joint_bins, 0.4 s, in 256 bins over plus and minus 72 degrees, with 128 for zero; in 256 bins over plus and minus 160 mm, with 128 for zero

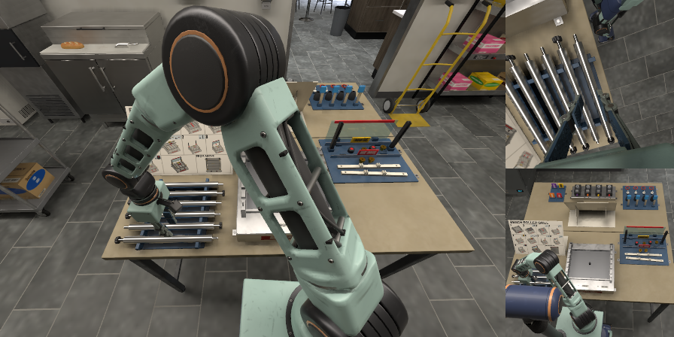R joints -43 37 24 107 -21 41 -12, 258 420 106, 0 0 -100, -100 -1 0, 33. Torso joints 441. Base. Head 3 50. Camera -2 139 715, 64 3 -76, 5 -100 0

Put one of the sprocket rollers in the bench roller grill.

128 128 128 128 128 128 128 60 128 140 129 134 128 128
